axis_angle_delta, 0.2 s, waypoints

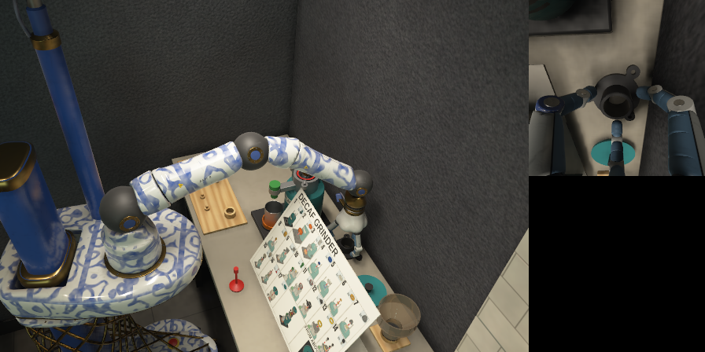R 669 119 833, 0 -1 -100, 96 -26 1, 65, tips 0 -41 147, 35 20 146, -35 21 147. Base. Camera 330 -799 1957, 6 74 -67, 100 -6 2

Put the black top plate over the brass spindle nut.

position: 0.0 0.0 0.1; rotation: 0.02 -0.01 1.00 0.5; gripper: 5.2; thumb: 0.0 0.8 0.0; index: -0.6 -0.3 0.0; middle: 0.7 -0.4 0.0
base: 0.0 0.1 0.0
